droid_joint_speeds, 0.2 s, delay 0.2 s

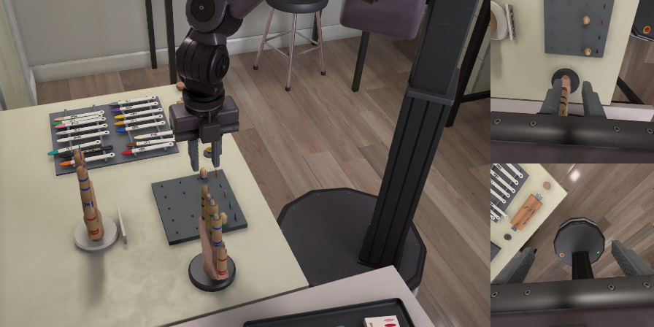R joints 156 -5 -135 97 -28 59 -161, 442 36 1143, 0 0 -100, 0 -100 0, 110. L joints 12 137 -56 111 -39 30 -133, 241 591 989, 0 0 -100, -76 -65 0, 28. Torso joints 738. Base. Camera -82 1253 1626, 26 -71 -66, -93 -37 3

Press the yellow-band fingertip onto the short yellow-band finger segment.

[0.00, 0.00, 0.00, 0.00, 0.00, 0.00, 0.00, 0.00, -0.25, -0.51, 0.27, 0.15, -0.05, -0.58, 0.48, 0.75, 0.000, 0.000, 0.000, 0.00]
